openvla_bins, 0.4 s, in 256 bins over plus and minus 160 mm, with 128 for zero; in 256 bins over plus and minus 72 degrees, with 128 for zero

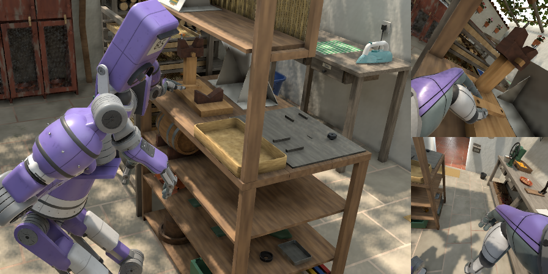R -141 112 1125, -22 77 59, 98 19 11, 80, tips 15 -1 124, 21 95 125, 4 94 125, -12 95 122. L -114 -241 2268, 88 11 47, 39 43 -82, 9, tips 15 -31 124, 15 -65 125, 7 -45 64, -10 -42 56. Base. Camera 864, 5 -90 -44

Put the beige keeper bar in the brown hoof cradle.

128 128 128 128 128 128 213 128 128 128 128 128 128 128 128 128 128 128 128 129 114 121 129 129 125 0 128 128 128 128 128 128 128 128 128 128 128 128 128 128 128
